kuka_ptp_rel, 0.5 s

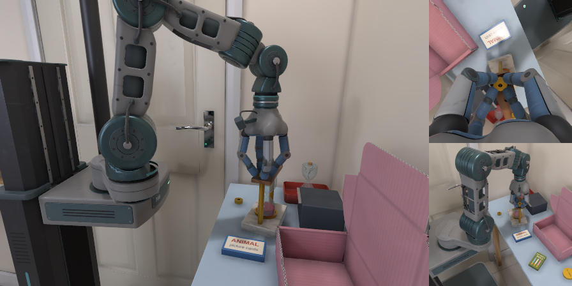R joints 52 -70 1 117 0 62 -77, 459 -33 177, 1 0 -100, -10 100 0, 22, tips 0 -21 156, 20 0 157, 0 20 157, -21 0 157. Torso joints 569. Base. Camera 387 -638 406, -8 96 -26, 100 8 0

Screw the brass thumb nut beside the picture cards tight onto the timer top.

PTP_REL {A1 -5.68, A2 6.50, A3 -3.17, A4 3.50, A5 0.54, A6 -0.42, A7 61.64}
GRIP(6.9)
